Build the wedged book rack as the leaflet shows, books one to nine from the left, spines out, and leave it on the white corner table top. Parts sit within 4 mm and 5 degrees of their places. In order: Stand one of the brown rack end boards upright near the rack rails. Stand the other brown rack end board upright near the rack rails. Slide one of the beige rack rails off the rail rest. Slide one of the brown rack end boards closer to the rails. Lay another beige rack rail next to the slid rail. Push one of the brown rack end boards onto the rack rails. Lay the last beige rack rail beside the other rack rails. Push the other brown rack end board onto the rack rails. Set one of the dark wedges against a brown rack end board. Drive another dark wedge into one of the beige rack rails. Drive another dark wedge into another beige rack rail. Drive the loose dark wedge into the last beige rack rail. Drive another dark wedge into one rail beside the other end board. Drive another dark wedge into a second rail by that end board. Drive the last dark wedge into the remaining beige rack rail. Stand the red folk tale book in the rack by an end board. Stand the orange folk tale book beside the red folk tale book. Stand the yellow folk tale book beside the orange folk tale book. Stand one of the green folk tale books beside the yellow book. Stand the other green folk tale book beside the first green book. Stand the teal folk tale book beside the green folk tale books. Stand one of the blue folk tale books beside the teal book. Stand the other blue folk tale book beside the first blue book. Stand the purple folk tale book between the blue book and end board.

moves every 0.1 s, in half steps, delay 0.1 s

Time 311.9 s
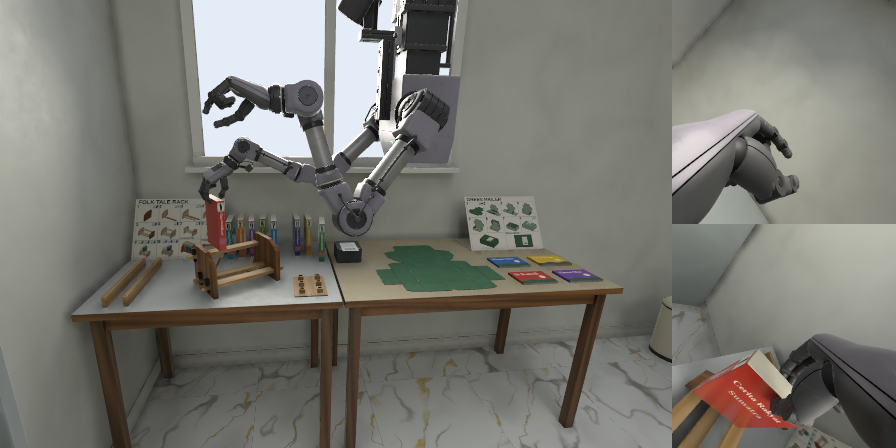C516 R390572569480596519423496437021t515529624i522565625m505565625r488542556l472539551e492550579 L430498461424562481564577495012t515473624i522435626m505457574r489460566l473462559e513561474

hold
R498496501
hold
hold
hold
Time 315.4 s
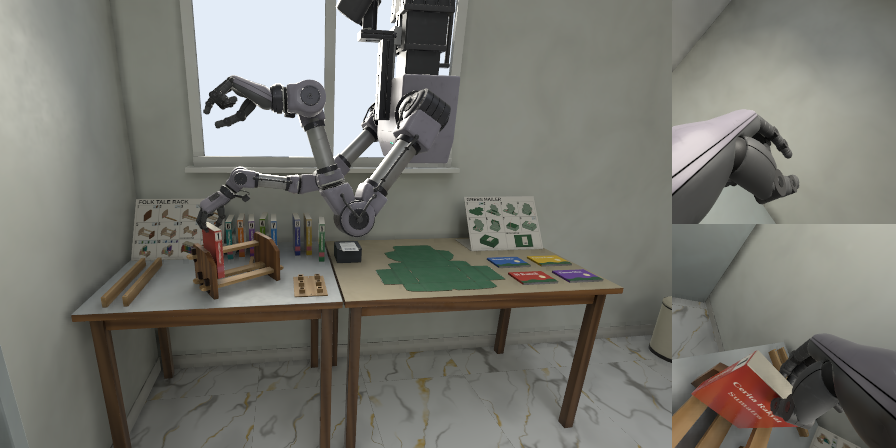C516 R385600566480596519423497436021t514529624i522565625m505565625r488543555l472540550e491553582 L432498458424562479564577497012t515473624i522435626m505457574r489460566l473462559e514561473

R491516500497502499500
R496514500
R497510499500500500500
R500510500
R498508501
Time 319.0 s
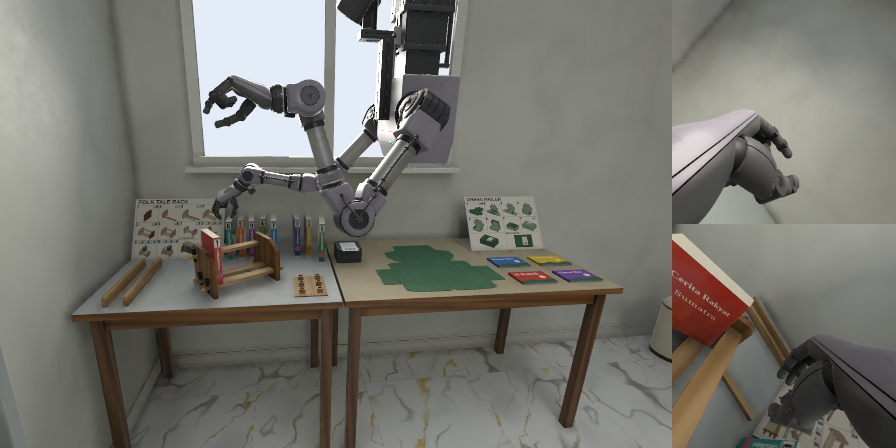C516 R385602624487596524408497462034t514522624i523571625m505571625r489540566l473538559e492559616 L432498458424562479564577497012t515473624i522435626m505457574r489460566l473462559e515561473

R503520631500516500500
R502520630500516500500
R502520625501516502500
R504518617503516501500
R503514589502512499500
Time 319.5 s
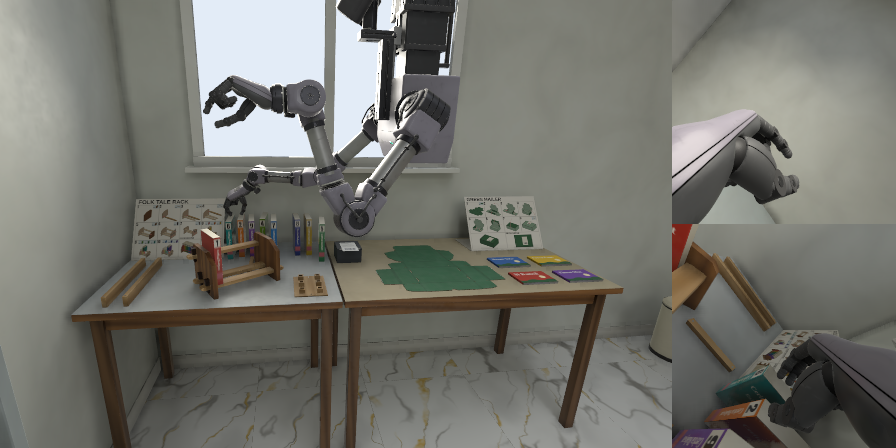C516 R386607660490596525403496477034t514522624i523571625m505571625r489540566l473538559e489552632 L432498458424562479564577497012t515473624i522435626m505457574r489460566l473462559e515561473

R502510560500508500500
R501504529
hold
hold
hold
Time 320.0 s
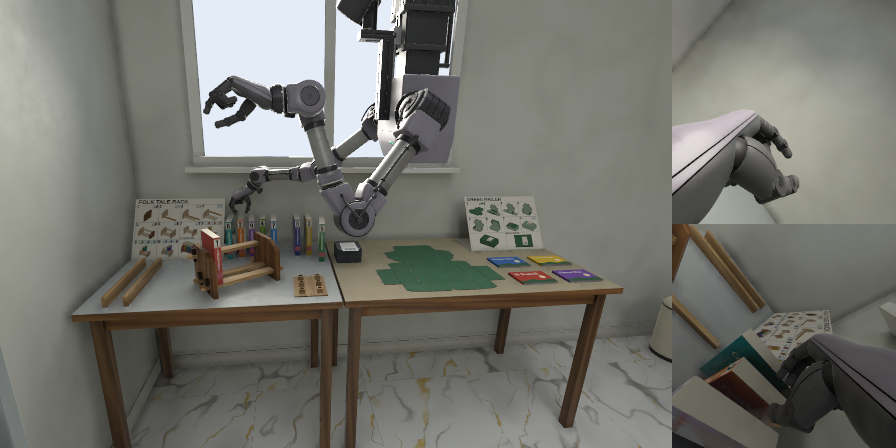C516 R386609671492596526402496481034t514522624i523571625m505571625r489540566l473538559e487548635 L432498458424562479564577497012t515473624i522435625m505457574r489460566l473462559e514561473

hold
hold
hold
R498518501
R500532500503500501500
R501534497
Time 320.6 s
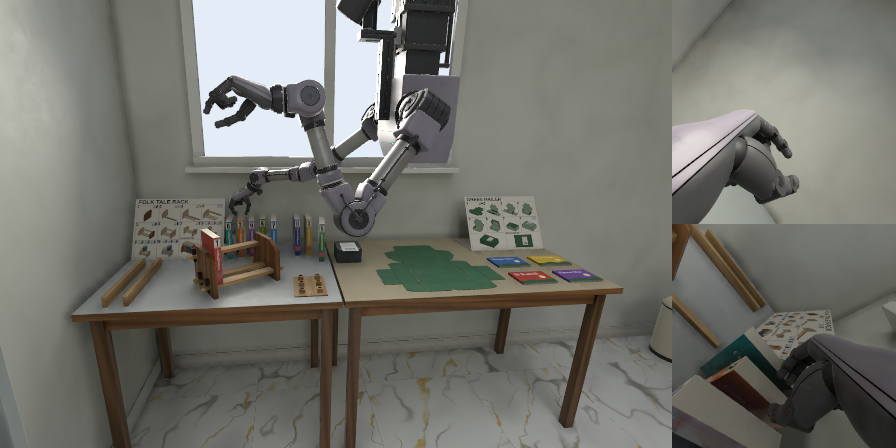C516 R386613671491596527402496481034t514522624i523571625m505571625r489540566l473538559e486547634 L432498458424562479564577497012t515473624i522435625m505457574r489460566l473462559e514561473

R502530499
R498516501
Rt501500501m500501500
hold
hold
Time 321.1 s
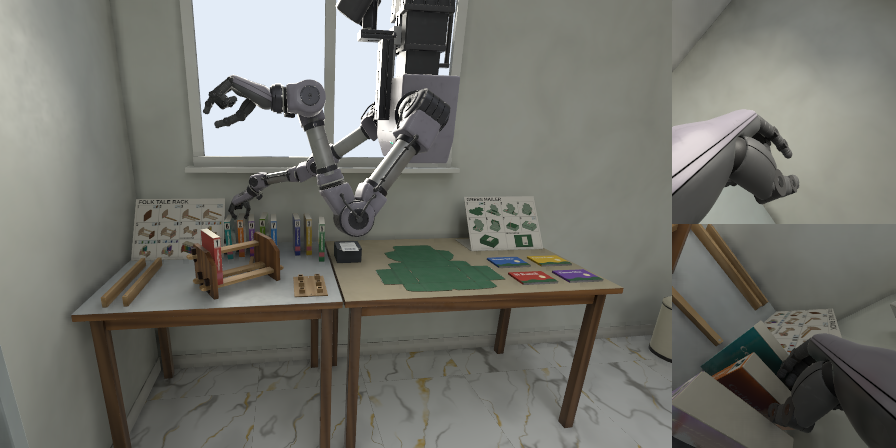C516 R385616671490596527402495481033t515522625i523571625m505570625r489540566l473538559e483545633 L432498458424562479564577497012t515473624i522435625m505457574r489460566l473462559e514561473

R509508500t500502500i500499500m500500501
R513508500t500505499i500498500m500499500
R512510501499502494500t500509498i500496499m500497499r500500498l500500498
R507512501t500501500i500499500m500500501r500500501l500500501
R506512499t500497500m500501501r500500501l500500501
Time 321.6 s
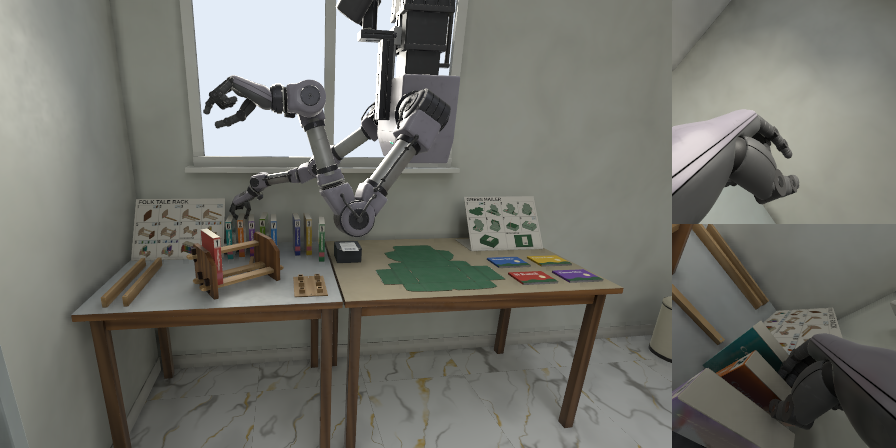C516 R386616671491596527402496482026t515527624i522568625m505567624r489540565l473538558e484545633 L432498458424562479564577497012t515473624i522435626m505457574r489460566l473462559e515561473

Rt500496501m500502502r500500501
Rm500503501
hold
Rt500501500m500503502
Rm500503502
hold
R509510500m500503501
R510508502m500503501
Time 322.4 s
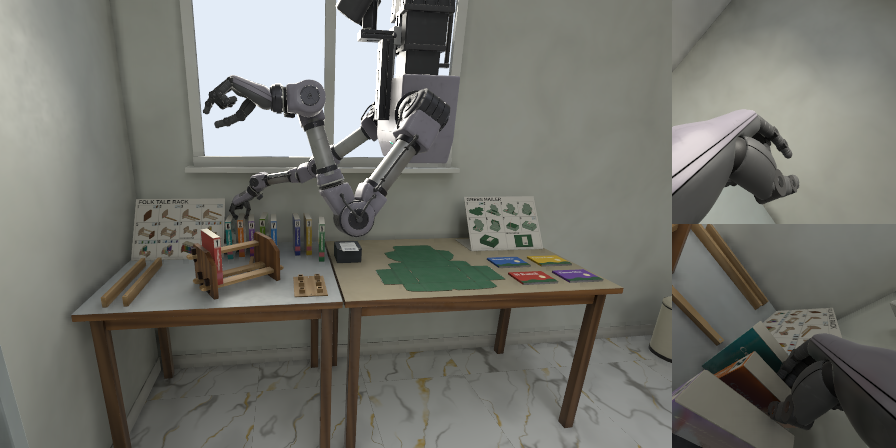C516 R386616671491596527402496482030t515524625i522569625m505569625r489540566l473538560e485546633 L432498458424562479564577497012t515473624i522435626m505457574r489460566l473462559e514561473

R512506501
R512506501
R510508502
R507512501
R504514500t500499500
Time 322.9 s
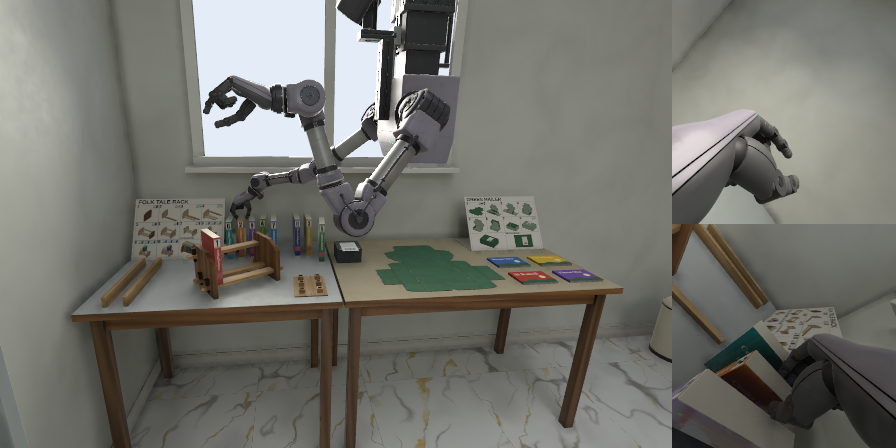C516 R387616671491596527402496482031t515525625i523570625m505571626r489540566l473538560e486547634 L432498458424562479564577497012t515473624i522435625m505457574r489460566l473462559e514561473

R507516501m500499500
hold
hold
hold
Rt500504500i500497500m500497500
Rt500505500i500495500m500495500
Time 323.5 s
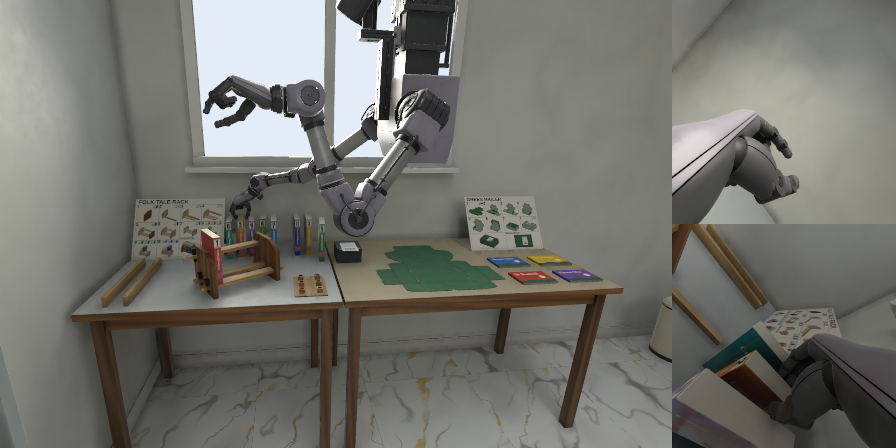C516 R386616671490596527402495482030t515524624i522569625m505569625r489540566l473538560e486547634 L432498458424562479564577497012t515473624i522435626m505457574r489460566l473462559e514561473

Rt500505500
Rt500501500i500498500m500499500
Rt501512496i500495498m500496498r500500499l500500499
Rt502524492i499489497m500491496r500500497l500500497
Rt503525491i499489496m500490496
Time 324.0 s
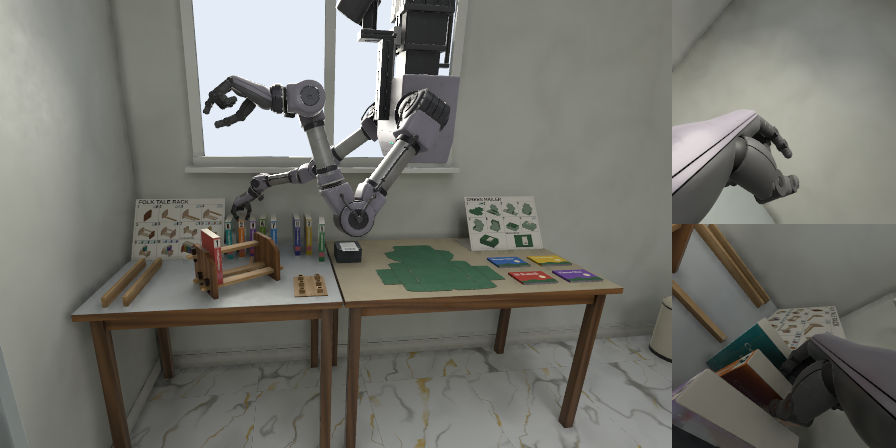C516 R388618671492596527402497482023t515528624i522566625m505566625r489540565l473538559e485546633 L432498458424562479564577497012t515473624i522435625m505457574r489460566l473462559e514561473

R499498498499500498500t503521493i499489497r500500497
Rt503521493i499488497r500500497l500500498
Rl500500498
Rr500500497l500500498
Rr500501497l500500498
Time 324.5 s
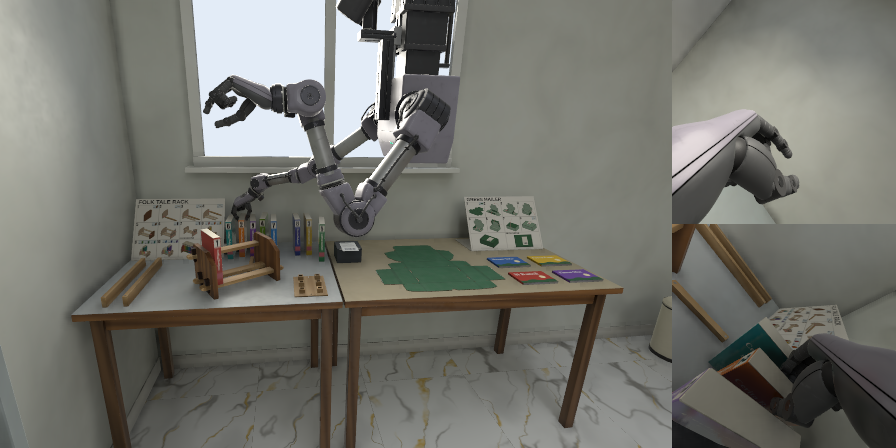C516 R388618671493596527402498482022t515529624i522566625m505566625r489540561l473538555e485546633 L432498458424562479564577497012t515473624i522435626m505457574r489460566l473462559e514561473

hold
Rr500501497l500501498
R497492499
R496482500
R494470501t502523492i499487496m500489496r500501499l500501498
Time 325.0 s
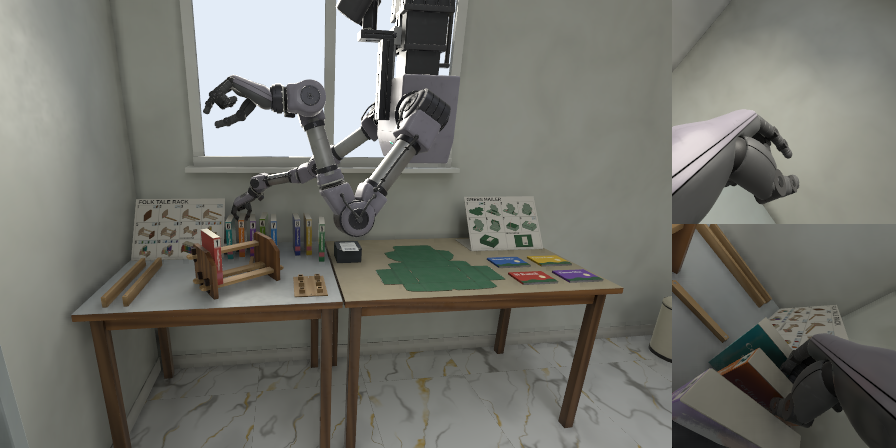C516 R388617670493596526402498482022t515529624i522566625m505566625r488541557l473539553e485546633 L432498458424562479564577497012t515473624i522435625m505457574r489460566l473462559e514561473

R497458490t503526490i499486495m500488495
R506446468500496500500t503524492i499487496m500489496r500502499
R517432442498494501500t503526490i499486495m500488495l500501499
R523418423498492501500t503529489i499485495m500487495
R526412410498490501500t504530487i499484494m500486494
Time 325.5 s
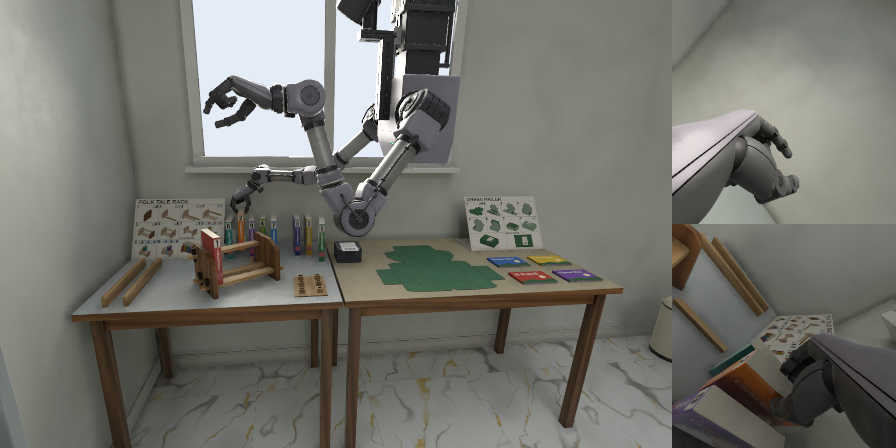C516 R390603661492596526402497479021t515529624i522566625m505566625r488543555l472540551e496557634 L432498458424562479564577497012t515473624i522435626m505457574r489460566l473462559e514561473

R524414411500488500500
R524412411498486501500t504530488
R523410409498486501500
R520414408498484501500
R516416404498482501500
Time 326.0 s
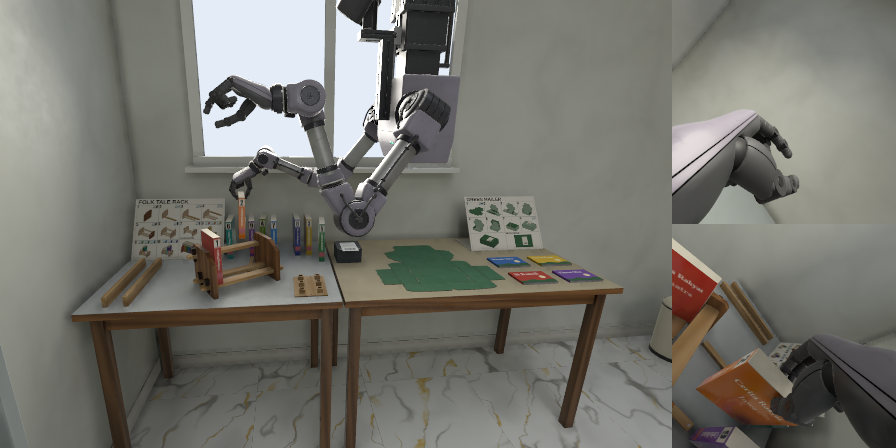C516 R397580637487596525405496468021t515530624i522566625m505566625r488543555l472540550e500562626 L432498458424562479564577497012t515473624i522435625m505457574r489460566l473462559e514561473

R509416401498482501500
R502424395498480501500
R491432392498478501500
R480442387498476501500
R469456383499478503500
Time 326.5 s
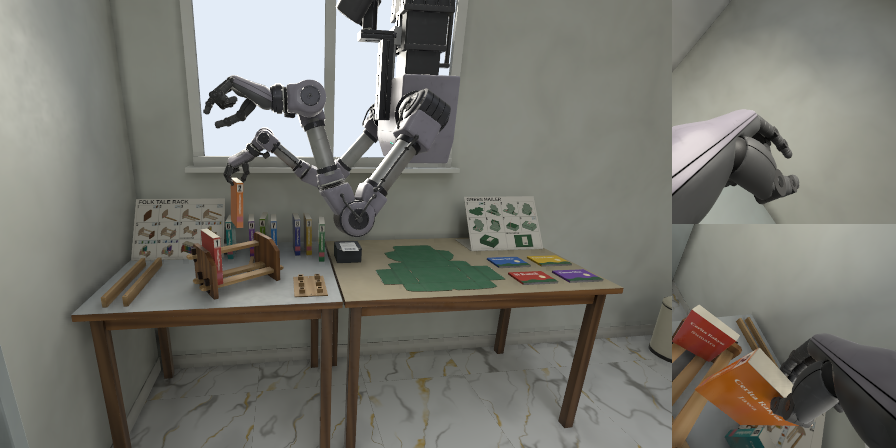C516 R398560609482596521413494451021t515530624i522566625m505566625r488543555l472540550e491558605 L432498458424562479564577497012t515473624i522435626m505457574r489460566l473462559e514561473

R460468383497480504500
R453478383496482502500
R447486384499484503500
R447492388499486503500
R449496393499488503500
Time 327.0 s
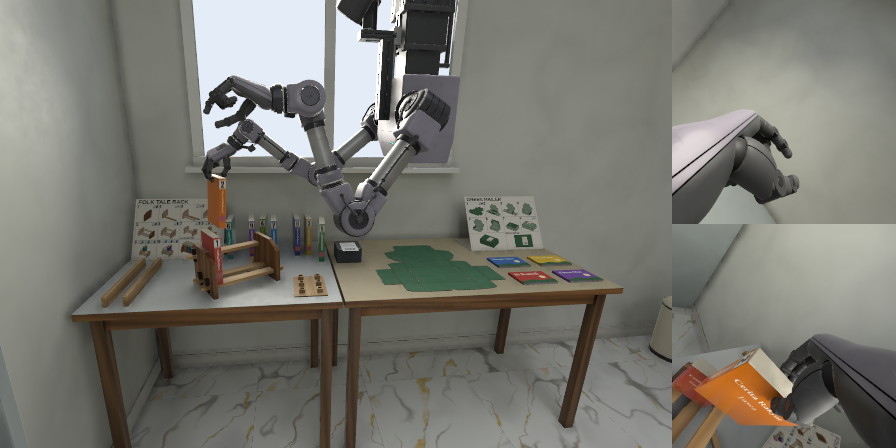C516 R386554577477596516423492437021t515530624i522566625m505566625r488543555l472540550e484545584 L432498458424562479564577497012t515473624i522435626m505457574r489460566l473462559e514561473

R456498410499490503500
R468498438499494503500
R482498464
R493498486498498501500
R496498497
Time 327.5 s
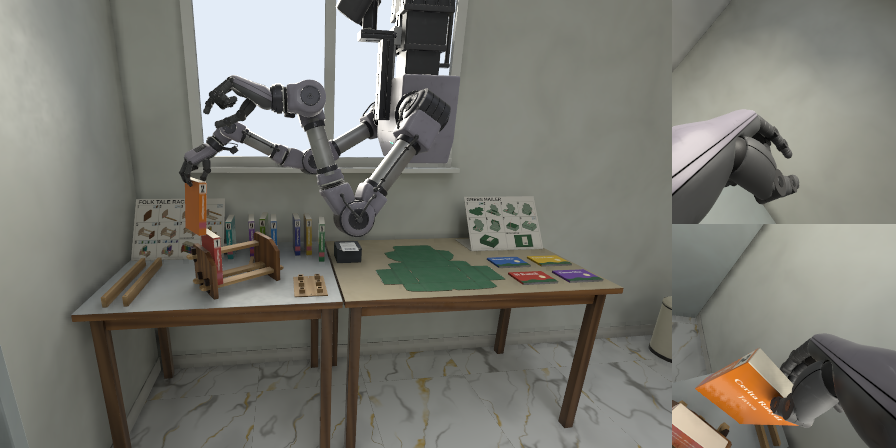C516 R377554559475596515427492432021t515530624i522566625m505566625r488543555l472540550e480536578 L432498458424562479564577497012t515473624i522435626m505457574r489460566l473462559e514561473

hold
hold
hold
B496500498
B483500492
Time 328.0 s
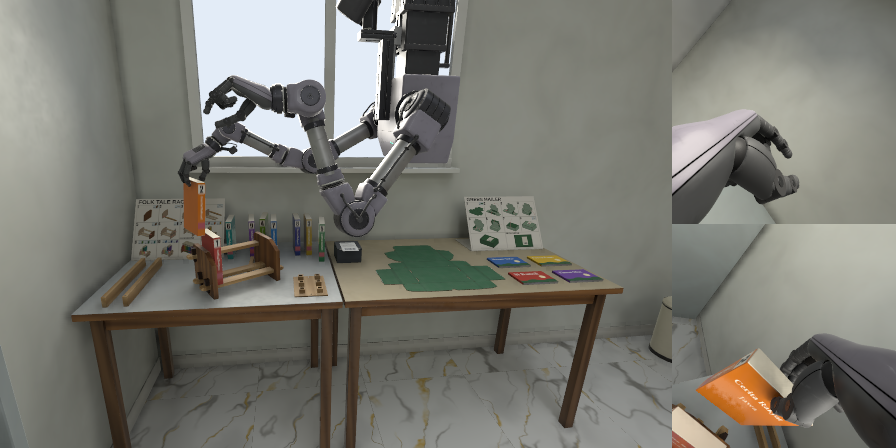C516 R377554559475596514428491432021t515530624i522566625m505566625r488543555l472540550e480536578 L432498458424562479564577497012t515473624i522435626m505457574r489460566l473462559e515561473

R503498501 B469500485
B460500481
B463500482
B475500488
hold
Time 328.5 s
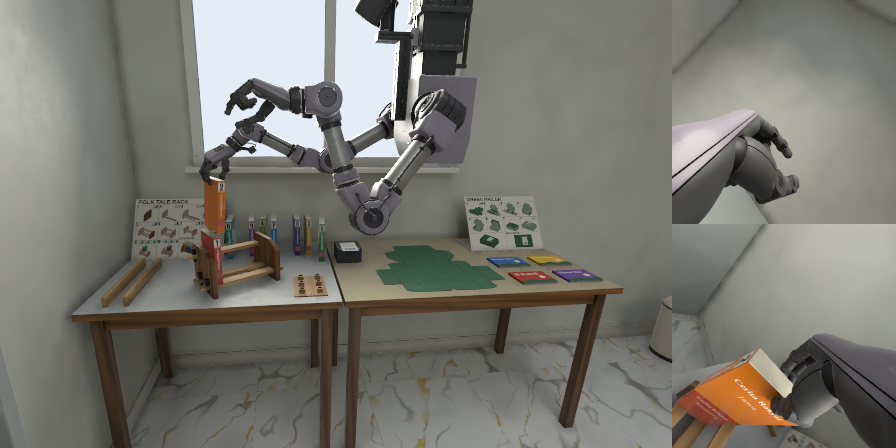C516 R395555572476596515424491436021t515530624i522566625m505566625r488543555l472540550e499536585 L444498468423562483564577493012t515473624i522435626m505457574r489460566l473462559e527561478

hold
hold
hold
hold
hold
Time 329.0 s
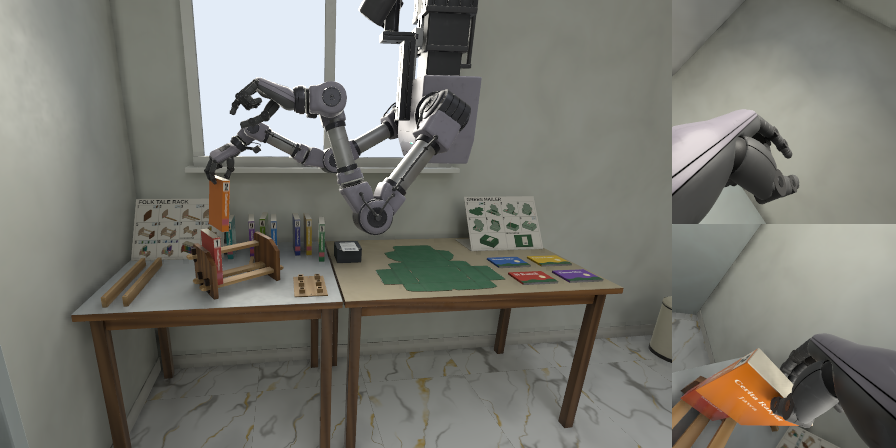C516 R395554572476596515424491436021t515530624i522566625m505566625r488543555l472540550e499536585 L444498468423562484563577493012t515473624i522435626m505457574r489460566l473462559e527561478

R500520500
R500550500
R502582499
R500598500499500503500
R502604503499500505500
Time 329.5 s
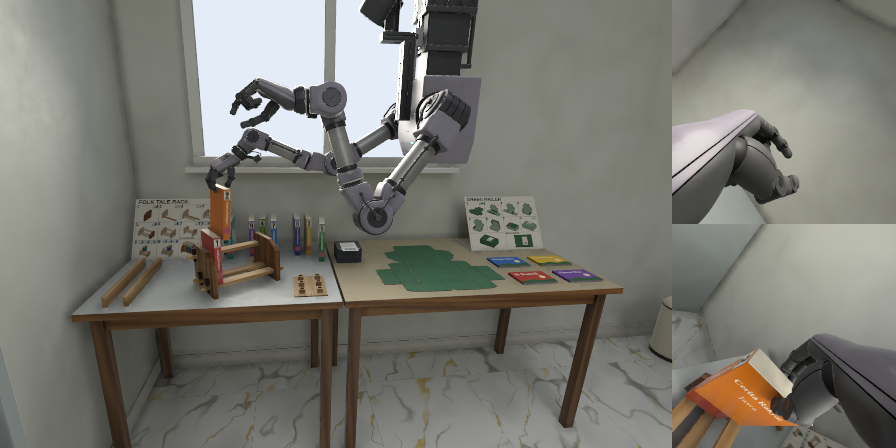C516 R395568572476596515424491436021t515530624i522566625m505566625r488543555l472540550e502541586 L444498468423562484563577493012t515473624i522435625m505457574r489460566l473462559e527561478

R504600507495500508500
R504590511492500510500
R505580513489500513500
R504564511491500512500
R503546510493500509500
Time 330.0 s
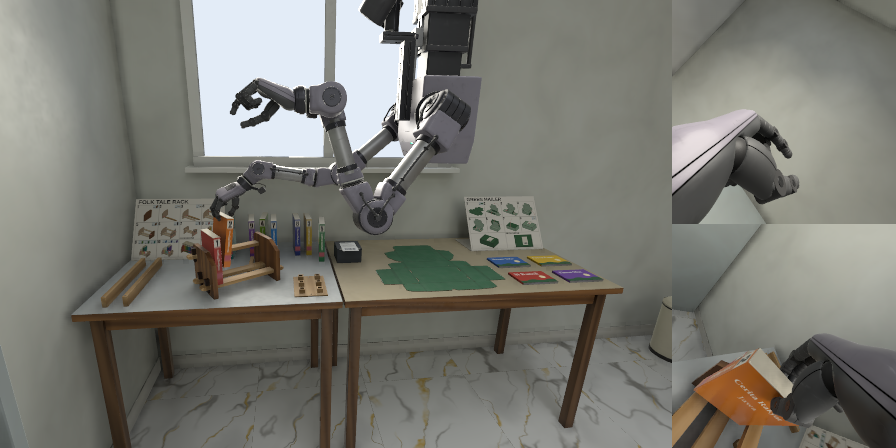C516 R396594574469594510425481437021t515530624i522566625m505566625r488543555l472540550e509551590 L444498468423562484563577493012t515473624i522435626m505457574r489460566l473462559e527561478

R500522504
hold
R499496498499500503500
hold
hold
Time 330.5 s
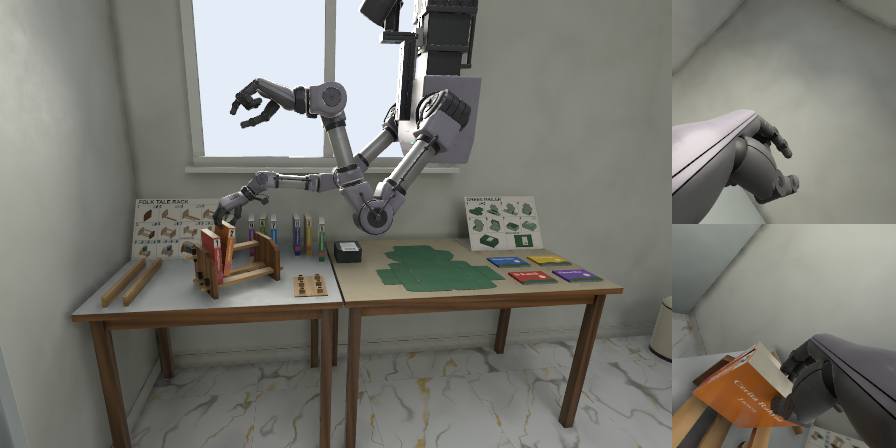C516 R397599575466594508425478437021t514530624i522566625m505566625r488543555l472540550e510552591 L444498468423562484563577493012t515473624i522435625m505457574r489460566l473462559e527561478

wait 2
Rt505529488m500485493
R496502500499500498500
R491510501501500497500
R488514500501500495500
R491514501501500495500
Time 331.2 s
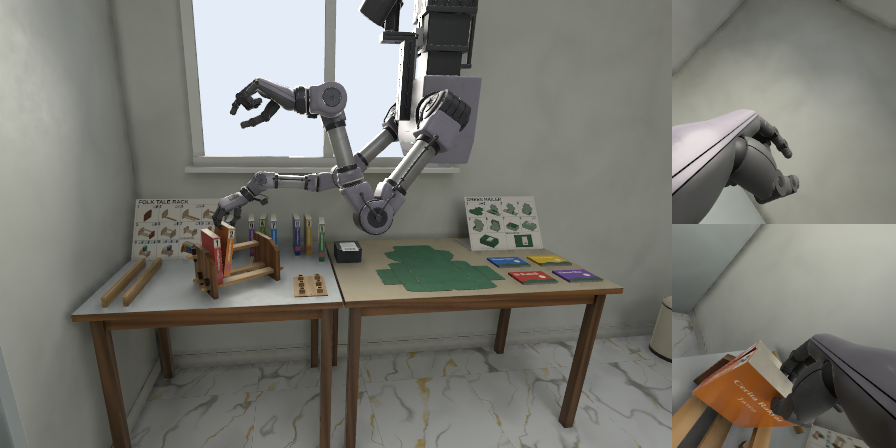C516 R396601575468594508425480437021t515530624i522566625m505566625r488543555l472540550e507549591 L444498468423562484563577493012t515473624i522435625m505457574r489460566l473462559e527561478

R494510501501500497500
hold
R497498499500500500500
hold
hold
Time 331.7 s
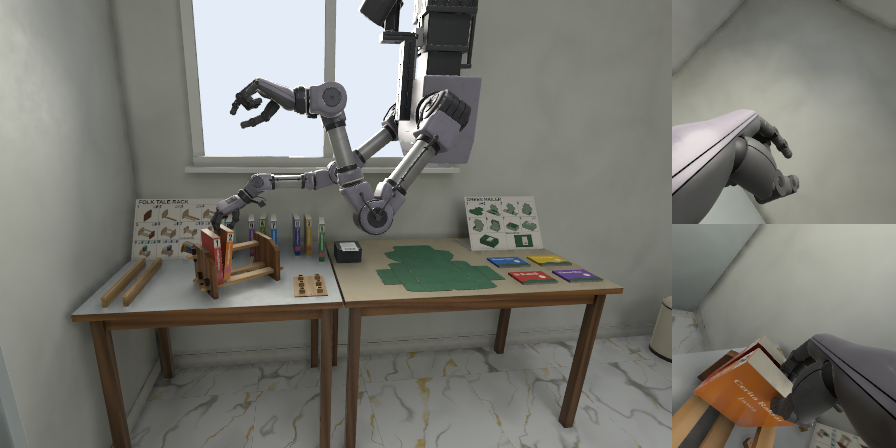C516 R395603575470595509424482437021t515530624i522566625m505566625r488543555l472540550e505547592 L444498468423562484563577493012t515473624i522435626m505457574r489460566l473462559e527561478

R500498500
hold
hold
R500502500
R500506500
R500510500
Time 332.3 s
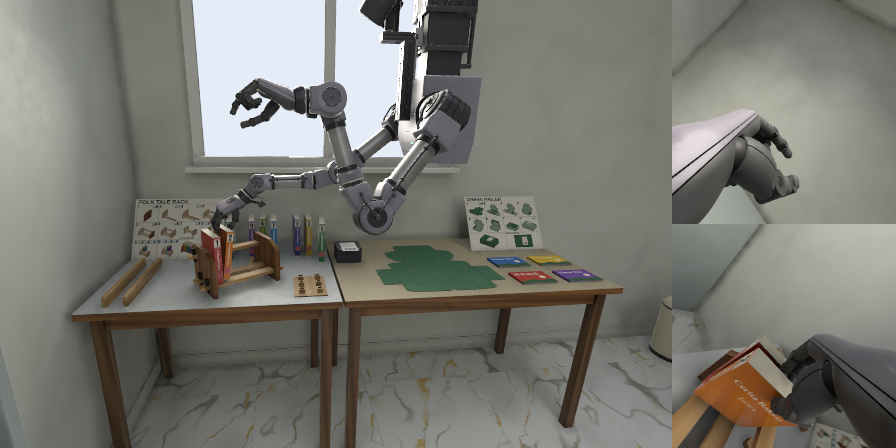C516 R395604575470595509424483437021t515530624i522566625m505566625r488543555l472540550e505547592 L444498468423562484563577493012t515473624i522435626m505457574r489460566l473462559e527561478

R498508501501500502500
R498508501
R500506500
R500502500
hold
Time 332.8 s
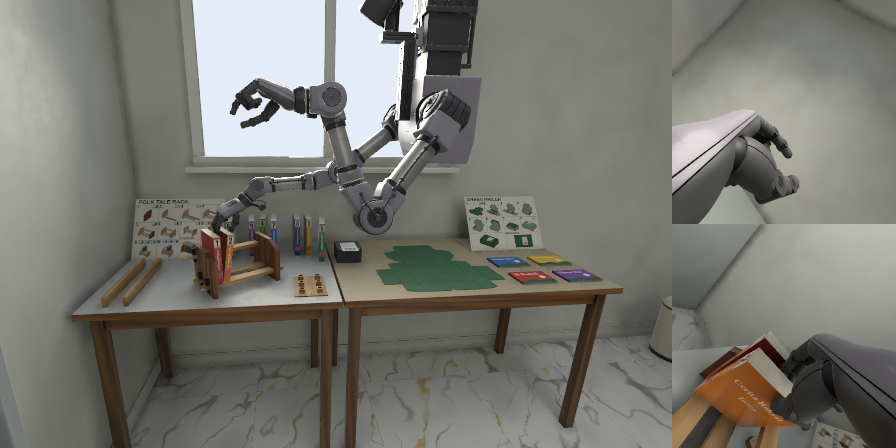C516 R395606576470595510425483437021t515530624i522566625m505566625r488543555l472540550e505547592 L444498468423562484563577493012t515473624i522435625m505457574r489460566l473462559e527561478

hold
R498502501t502515496i499492498m500492497
Rt501500500i500499500m500499500
Rt500499500i500501500m500501500
hold
Rt500500499i500501500m500501500
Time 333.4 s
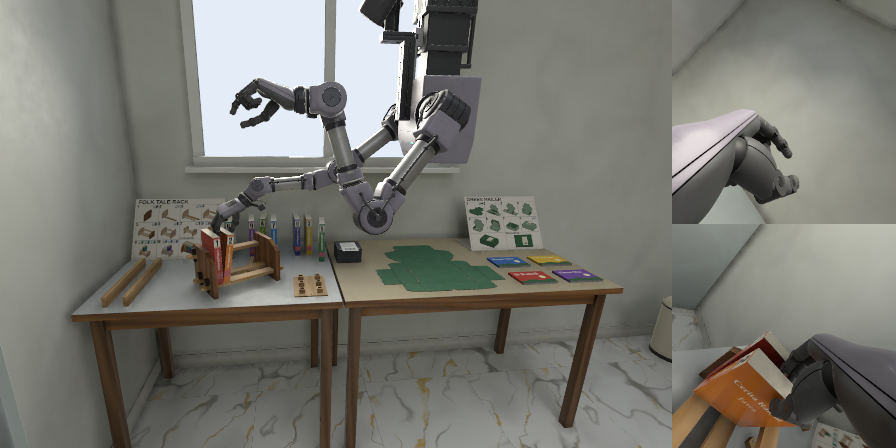C516 R395606576470595510425482437026t515527624i522568625m505568625r488543555l472540550e504547592 L444498468423562484563577493012t515473624i522435625m505457574r489460566l473462559e527561478

Ri500501500m500501500
Rt500496500i500505500m500505500
Rt500493500i501506500m500506500r500498504l500499504
Rt500494501i500504500r500497506
Rt500497500i500501500r500499506l500499504
R498496497i500499500r500499506l500499504
R493492492t500501500m500503501r500499505l500499504
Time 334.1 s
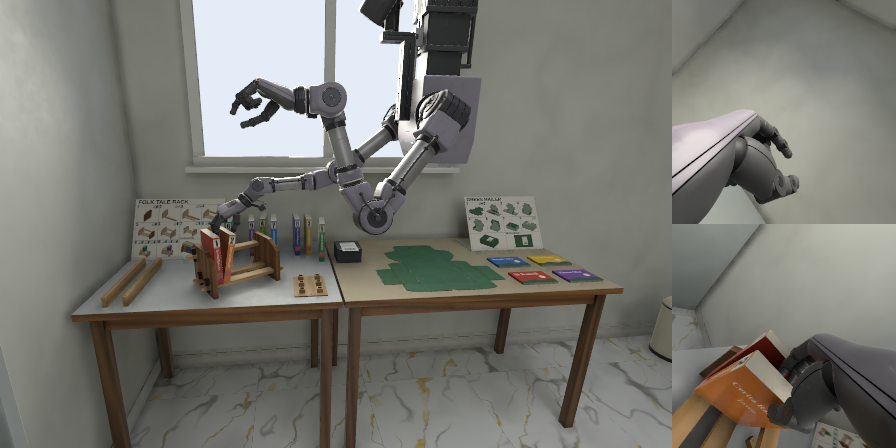C516 R395607576470595510425482437037t515521624i523573625m505572625r488541561l473539555e504547592 L444498468423562484563577493012t515473624i522435626m505457574r489460566l473462559e527561478

R489488490l500499504
R489486490m500504501l500499503
R491486493
R493486492
R493478492
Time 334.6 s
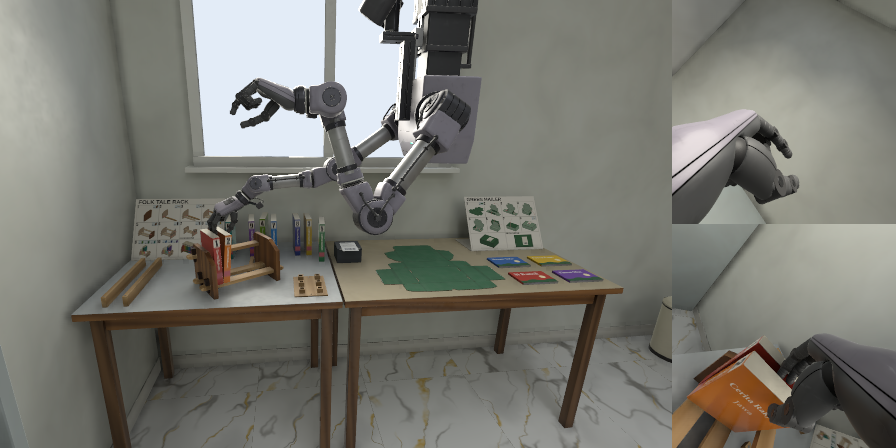C516 R392603574470595510425482437036t515522624i523572625m505573625r489540566l473538560e502543591 L444498468423562484563577493012t515473624i522435625m505457574r489460566l473462559e527561478

R494470494
R507468512m500498500
R531476544502504499500m500497500
R555488577502510496500
R571498595502512496500
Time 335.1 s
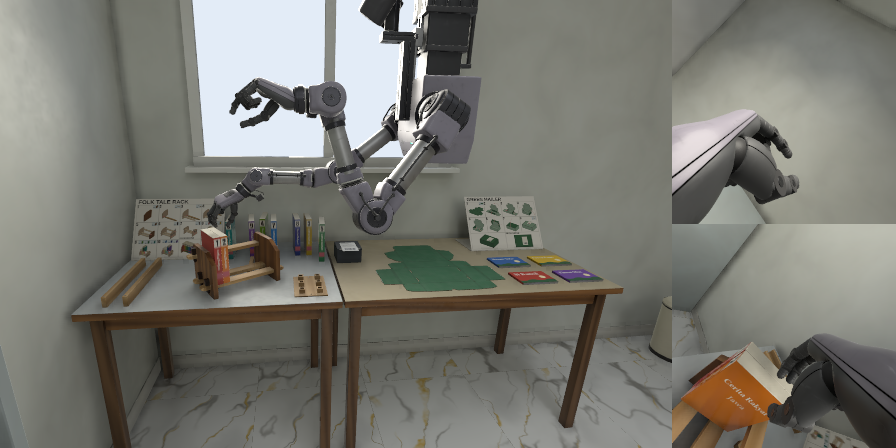C516 R396596579470595511423483438036t515522624i523572625m505573626r489540566l473538560e510553593 L444498468423562484563577493012t515473624i522435625m505457574r489460566l473462559e527561478

R577504610502514496500
R581508612502514496500
R578508612501514495500
R577510610501514495500
R576510613502514496500
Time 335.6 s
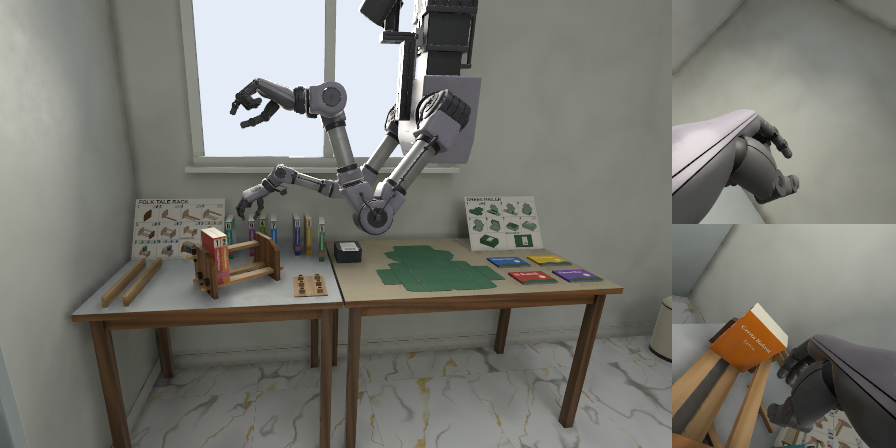C516 R417597609475595516415486449036t515522624i523572625m505572626r489540566l473538560e529570609 L444498468423562484563577493012t515473624i522435625m505457574r489460566l473462559e527561478

R578512612502516496500
R575514611501516495500
R574514609501514495500
R574516609502514496500
R575518611502514496500
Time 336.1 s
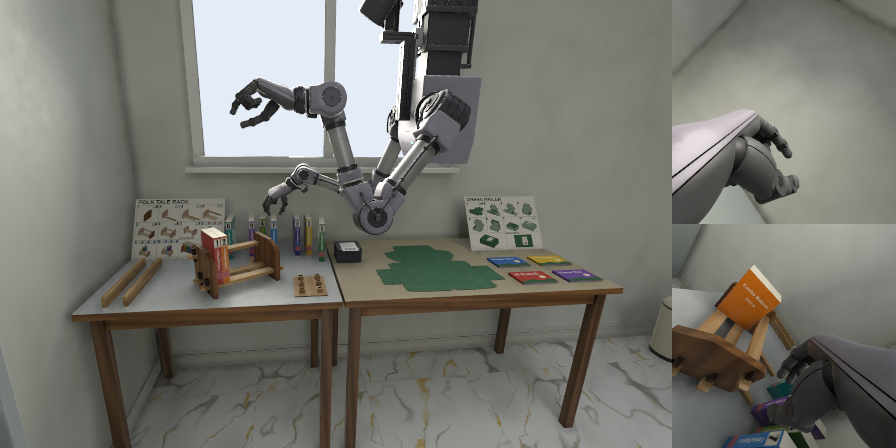C516 R438600639481596521409490461036t515522624i523572625m505572626r489540566l473538560e550573637 L444498468423562484563577493012t515473624i522435625m505457574r489460566l473462559e527561478

R575520611501514495500
R573520610501516495500
R571524607502516496500
R568526602502514496500
R558522586502512496500
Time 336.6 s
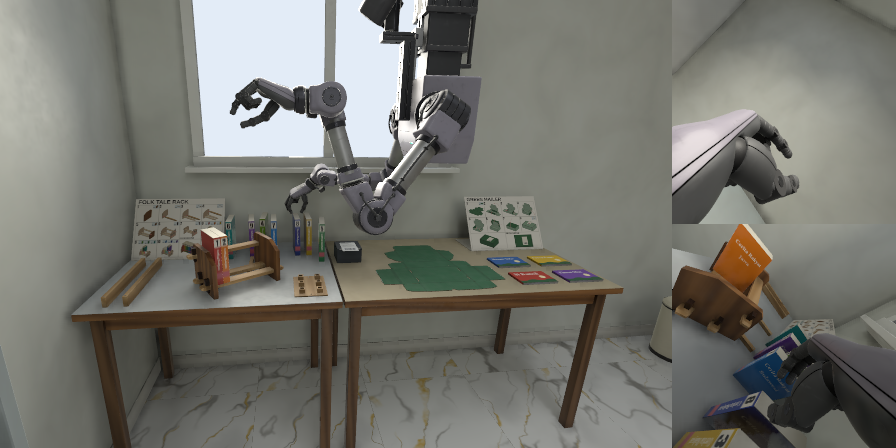C516 R459606669488596525404494474036t515522624i523572625m505572626r489540566l473538560e571559668 L444498468423562484563577493012t515473624i522435626m505457574r489460566l473462559e527561478

R543516565503508498500
R524512537502504499500
R510506513
R501500502
hold
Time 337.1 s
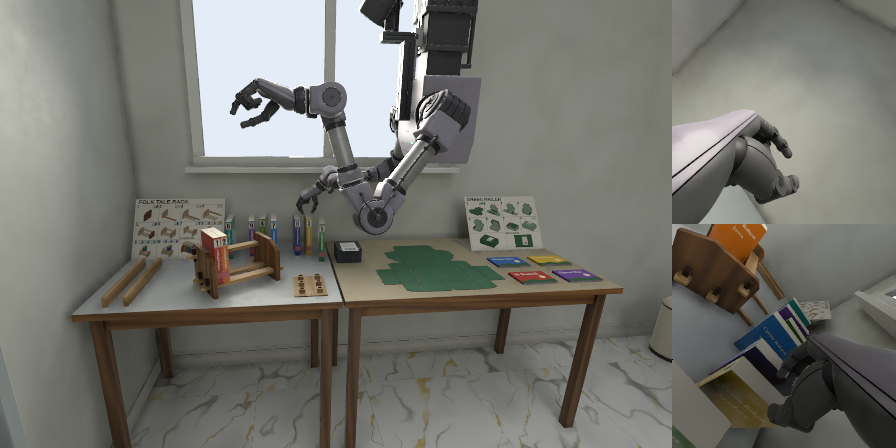C516 R467610681491596527402496479036t515522624i523572625m505572626r489540566l473538560e576551675 L444498468423562484563577493012t515473624i522435625m505457574r489460566l473462559e527561478

hold
hold
hold
R500502500
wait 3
R503516498499502498500
